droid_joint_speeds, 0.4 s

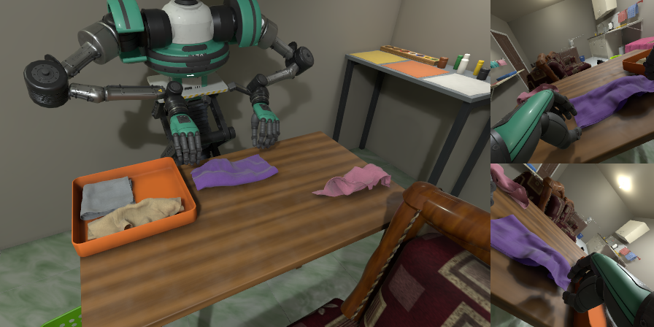R joints 77 55 -107 142 -4 -91 96, 409 -130 49, 35 -10 -93, 94 0 35, 25, tips 15 27 124, 21 67 125, 4 67 125, -13 68 121, -28 70 109. L joints 17 60 -48 142 -9 -56 85, 409 90 45, 31 -34 -89, -95 -1 -32, 23, tips 15 -28 124, 21 -66 125, 4 -66 125, -13 -67 122, -27 -69 109. Torso joints 199. Base. Camera 1140 -333 541, -73 38 -56, 46 89 1

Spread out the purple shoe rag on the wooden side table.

[0.15, 0.10, 0.28, 0.03, 0.68, 0.17, -0.17, 0.73, 0.000, 0.000, 0.000, 0.000, 0.000, 0.000, 0.000, 0.000, 0.000, 0.000, 0.000, 0.000, 0.000, 0.000, 0.000, 0.50, 0.02, 0.20, 0.04, 1.13, -0.51, -0.41, 0.69, 0.000, 0.000, 0.000, 0.000, -0.004, 0.000, 0.000, -0.003, 0.000, 0.000, -0.003, 0.000, 0.000, -0.003, 0.000, 0.000, 0.000, 0.000, 0.000]
